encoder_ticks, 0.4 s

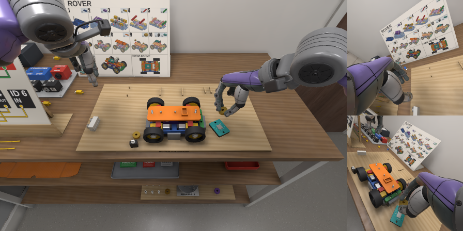R joints 121 64 -96 123 75 -49 37, 478 -138 927, -9 14 -99, 87 50 -1, 13, tips 16 31 124, 24 55 125, 6 62 126, -10 40 59. L joints 125 55 -91 114 57 -88 84, 553 228 976, 0 0 -100, -91 -41 0, 31, tips 15 -24 124, 24 -69 125, 6 -70 125, -10 -40 66. Torso joints 379. Base. Head 0 50. Camera 179 0 1254, 64 0 -77, 0 -100 0
3428,2777,955,3443,2901,1485,2470,13,16,31,124,24,55,125,6,62,126,-10,40,59,3473,2670,1015,3342,2699,1051,2999,31,15,-24,124,24,-69,125,6,-70,125,-10,-40,66,379,0,0,2048,2049,2617

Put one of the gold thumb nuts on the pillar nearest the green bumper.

3424,2624,956,3423,2747,1418,2743,0,15,42,121,23,50,123,5,52,122,-10,41,57,3473,2670,1015,3343,2699,1050,3000,31,15,-24,124,24,-69,125,6,-69,125,-9,-40,66,379,0,0,2048,2049,2617
